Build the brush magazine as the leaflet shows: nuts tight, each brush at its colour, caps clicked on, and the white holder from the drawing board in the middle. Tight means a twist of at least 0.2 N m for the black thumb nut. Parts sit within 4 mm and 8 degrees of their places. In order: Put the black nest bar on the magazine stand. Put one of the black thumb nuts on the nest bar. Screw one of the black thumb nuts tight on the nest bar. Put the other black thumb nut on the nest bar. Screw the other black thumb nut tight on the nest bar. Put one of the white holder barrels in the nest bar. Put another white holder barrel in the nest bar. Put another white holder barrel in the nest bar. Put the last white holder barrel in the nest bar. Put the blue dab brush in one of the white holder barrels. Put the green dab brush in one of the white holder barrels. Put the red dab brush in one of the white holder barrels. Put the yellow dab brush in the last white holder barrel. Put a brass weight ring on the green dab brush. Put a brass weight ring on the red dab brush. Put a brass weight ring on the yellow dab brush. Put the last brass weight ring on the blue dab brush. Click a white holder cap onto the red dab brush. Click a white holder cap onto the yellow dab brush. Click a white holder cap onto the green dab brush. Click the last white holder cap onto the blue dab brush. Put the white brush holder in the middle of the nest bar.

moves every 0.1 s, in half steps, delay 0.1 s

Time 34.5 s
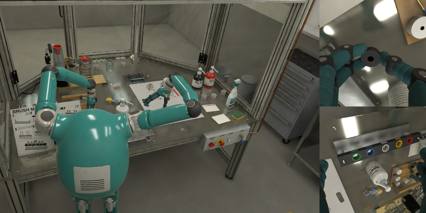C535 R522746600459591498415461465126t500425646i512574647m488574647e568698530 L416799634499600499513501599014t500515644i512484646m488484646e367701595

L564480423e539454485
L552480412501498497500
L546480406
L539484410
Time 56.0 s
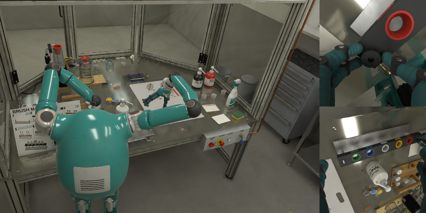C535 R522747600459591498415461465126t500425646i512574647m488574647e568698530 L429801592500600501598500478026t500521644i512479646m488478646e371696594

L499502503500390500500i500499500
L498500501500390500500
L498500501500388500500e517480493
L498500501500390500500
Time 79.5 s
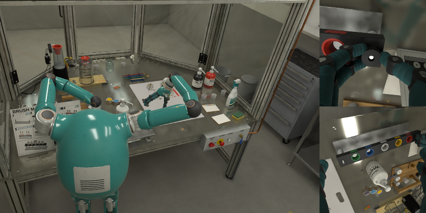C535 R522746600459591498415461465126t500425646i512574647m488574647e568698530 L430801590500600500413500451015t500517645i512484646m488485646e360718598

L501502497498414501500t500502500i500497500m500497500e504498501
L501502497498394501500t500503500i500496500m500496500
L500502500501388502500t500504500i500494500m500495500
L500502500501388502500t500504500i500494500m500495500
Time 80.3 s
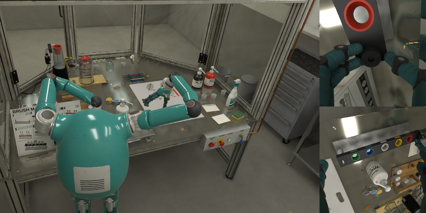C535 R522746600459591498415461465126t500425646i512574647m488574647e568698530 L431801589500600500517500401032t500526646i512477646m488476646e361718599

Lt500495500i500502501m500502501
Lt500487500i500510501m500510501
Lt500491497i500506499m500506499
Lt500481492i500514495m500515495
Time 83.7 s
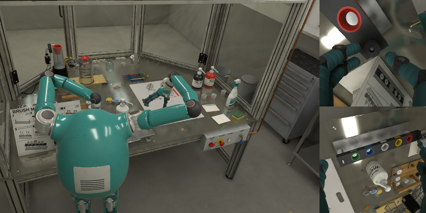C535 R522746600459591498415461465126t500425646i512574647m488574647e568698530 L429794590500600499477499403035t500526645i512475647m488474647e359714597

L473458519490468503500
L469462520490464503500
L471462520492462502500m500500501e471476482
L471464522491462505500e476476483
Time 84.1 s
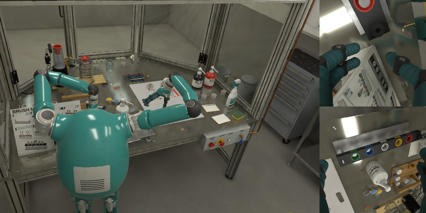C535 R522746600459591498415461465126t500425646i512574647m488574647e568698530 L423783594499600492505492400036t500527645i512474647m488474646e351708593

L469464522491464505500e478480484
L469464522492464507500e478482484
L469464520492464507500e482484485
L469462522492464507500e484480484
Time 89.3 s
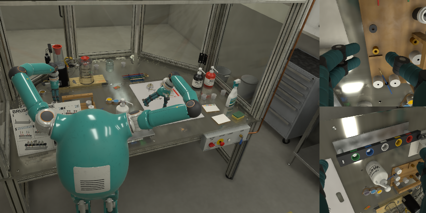C535 R522746600459591498415461465126t500425646i512574647m488574647e568698530 L350779642501600501481499598036t500527645i512474647m488474647e329697574

L501560502
L499582503500502500500
L499596503
L499600503
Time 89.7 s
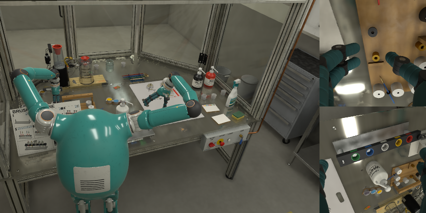C535 R522746600459591498415461465126t500425646i512574647m488574647e568698530 L350796643500600500482500598036t500527645i512474647m488474647e329705579

L499600503500502500500
L499596503
L501584502e514544525
L501568502501500502500
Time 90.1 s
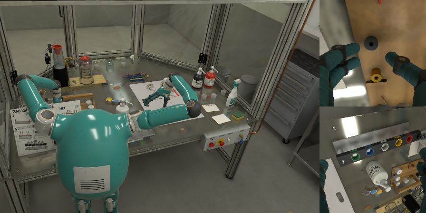C535 R522746600459591498415461465126t500425646i512574647m488574647e568698530 L350817643500600500483500599036t500527645i512474647m488474647e331717584

L501550502
L500538500
L500524500
L500512500t500496500i500505500m500505500
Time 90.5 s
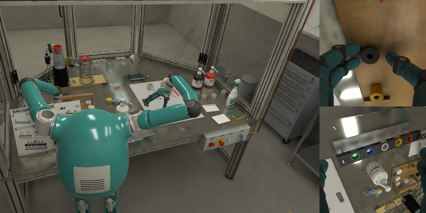C535 R522746600459591498415461465126t500425646i512574647m488574647e568698530 L350825643499600500483500599036t500527645i512474647m488474647e332721586

L500506500t500490500i500510500m500506500
Li500505500m500506500
Lt500495500i500506500m500506500
Lt500497500i500504500m500506500
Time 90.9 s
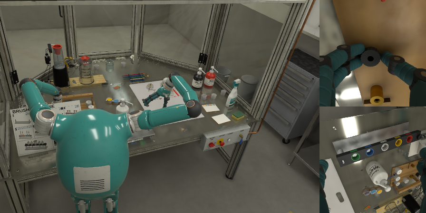C535 R522746600459591498415461465126t500425646i512574647m488574647e568698530 L350826643500600500483500599022t500519645i512480647m488478647e333722586

Lt500496499i500504499m500504499
Lt500487495i500510496m500510496
Lt500480491i500515494m500515494
L500494500t500485494i500511496m500511496
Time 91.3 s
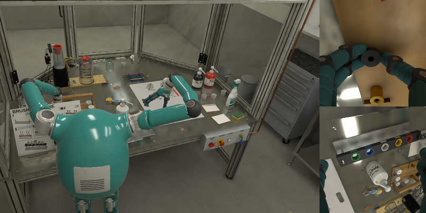C535 R522746600459591498415461465126t500425646i512574647m488574647e568698530 L350826644500600500483500599017t500516645i512484646m488482646e333722587

L499484498
L502468499500498500500t500485494i500512496m500512496
L513456500500496500500
L545456504500484500500
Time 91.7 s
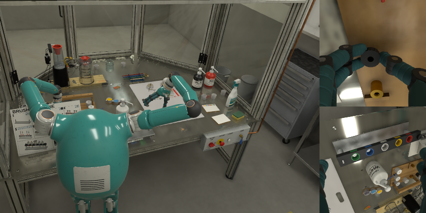C535 R522746600459591498415461465126t500425646i512574647m488574647e568698530 L350821643499600500482500598016t500516645i512484646m488482646e332720586

L579464504498472501500
L599470506498466501500
L605470506500464500500
L607472506500462500500
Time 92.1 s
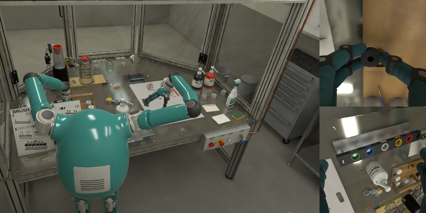C535 R522746600459591498415461465126t500425646i512574647m488574647e568698530 L371813645499600500458500591016t500516645i512484646m488482646e342712590

L607472506498462501500
L605472506498462501500e577478524
L604472505498462501500t500486494i500511496m500511496
L606472502500462500500
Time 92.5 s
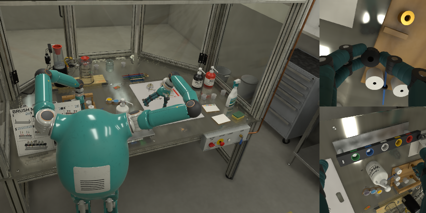C535 R522746600459591498415461465126t500425646i512574647m488574647e568698530 L394806646499600499434500575016t500516645i512484646m488482646e358707595

L606476496500462500500
L604474490500462500500
L604478484500462500500
L602480478500462500500
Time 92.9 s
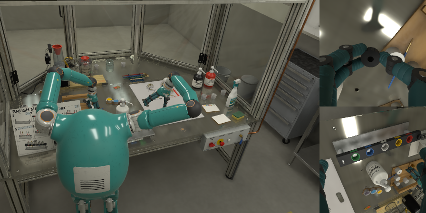C535 R522746600459591498415461465126t500425646i512574647m488574647e568698530 L414801644499600499417500556016t500516645i512484646m488482646e370705597

L603480474500462500500
L602480472502462499500
L602480472502462499500
L602480472500462500500
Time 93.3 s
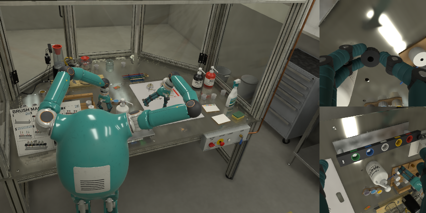C535 R522746600459591498415461465126t500425646i512574647m488574647e568698530 L437797639499600500405500530016t500516645i512484646m488482646e387701596

L602480472500462500500
L593482475500466500500
L579484479499472498500
L556490484501480497500
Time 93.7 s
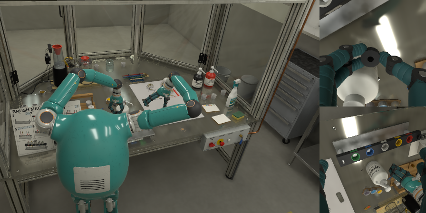C535 R522746600459591498415461465126t500425646i512574647m488574647e568698530 L460792632500600499400500502016t500516645i512484646m488482646e407701591

L533494492502488499500
L514496498500494500500
hold
hold
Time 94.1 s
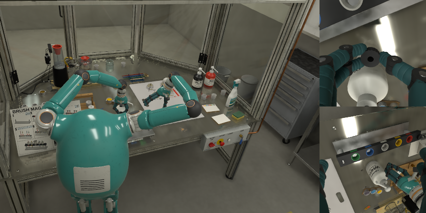C535 R522746600459591498415461465126t500425646i512574647m488574647e568698530 L465792631500600500400500496016t500516645i512484646m488482646e411702590

hold
B501496497
B503490492
B505483486
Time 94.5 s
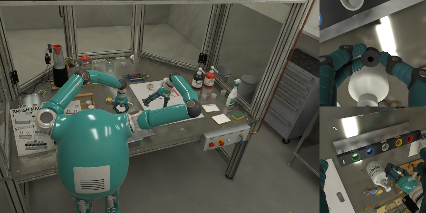C535 R524746600459591499414461466126t500425646i512574647m488574647e570698529 L467791631500600500400500497016t500516645i512484646m488482646e413702591

B506477481
L504502501 B507472477
B509469475
B509467473
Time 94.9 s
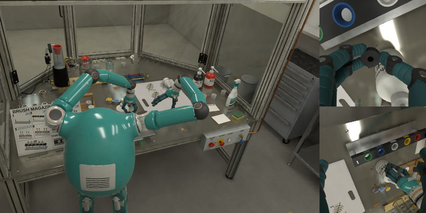C535 R540746599459591501412461472126t500425646i512574647m488574647e581698525 L485792634500600500400500504016t500516645i512484646m488482646e429702598

B509466473
L500500500 B509467473
B508470475
B507474478
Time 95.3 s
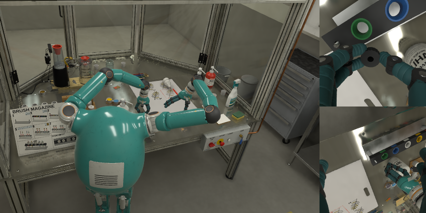C535 R558746597459591504411461478126t500425646i512574647m488574647e591698521 L506792636500600500401500511016t500516645i512484646m488482646e444702603

B506479483
B504485488
B502492493
hold
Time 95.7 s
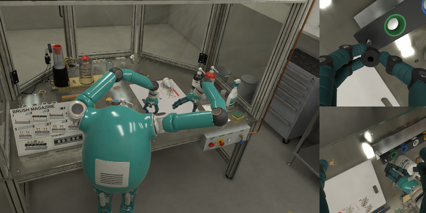C535 R570747595459591506410461483126t500425646i512574647m488574647e601698516 L519792636500600500401500516016t500516645i512484646m488482646e458702607

hold
hold
hold
hold
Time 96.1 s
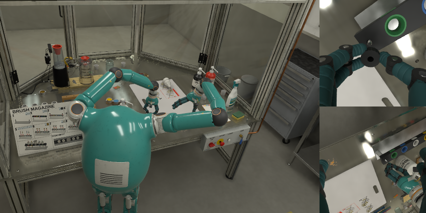C535 R569746594459591506410461483126t500425646i512574647m488574647e600698516 L519792636500600500401500516016t500516645i512484646m488482646e458702606

hold
hold
hold
Le489510512
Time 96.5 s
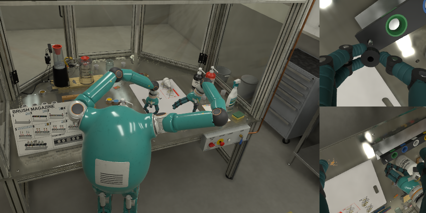C535 R569746594459591506410461483126t500425646i512574647m488574647e601698516 L519792636500600500401500516016t500516645i512484646m488482646e458702606

Le476524524
L500498500e472534530
Le474538529
Le475542527
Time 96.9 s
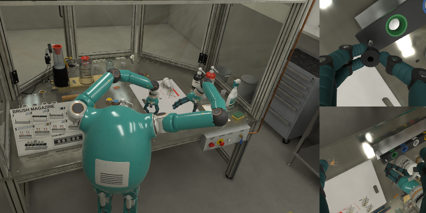C535 R569746594459591506410461483126t500425646i512574647m488574647e601698516 L519791636500600500401500515016t500516645i512484646m488481646e452708612

Le479546526
Le479546521
Le483552520
Le486554515
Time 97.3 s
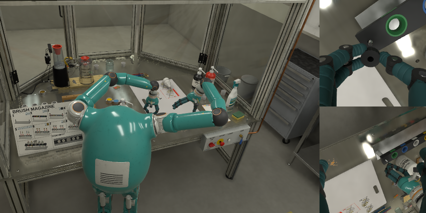C535 R569746594459591506410461483126t500425646i512574647m488574647e601698516 L519791636500600499401500515016t500516645i512484646m488481646e448719617

L502500499e489558512
Le492556507
hold
L501500502
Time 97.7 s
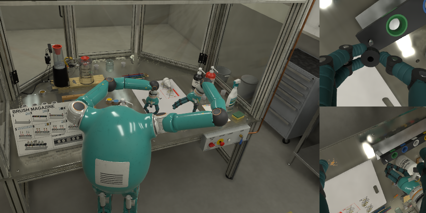C535 R569746594459591506410461483126t500425646i512574647m488574647e600698516 L519792636500600499401500515016t500516645i512484646m488481646e446729619

hold
L500500500
hold
L499502498
L501510496502500499500
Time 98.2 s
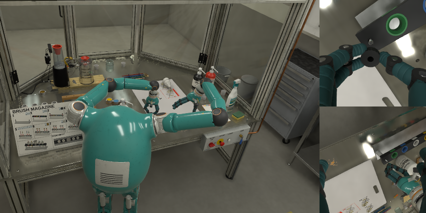C535 R569746594459591506410461483126t500425646i512574647m488574647e601698516 L519792636500600499401500515016t500516645i512484646m488481646e446729619

L500520494
L499528492e498522501
L501532491
L500526494
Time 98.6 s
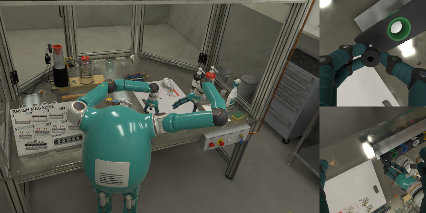C535 R569746594459591506410461483126t500425646i512574647m488574647e601698516 L519797634500600500401500515016t500516645i512484646m488481646e446732619

L499520498
L500514500
L502510499
hold
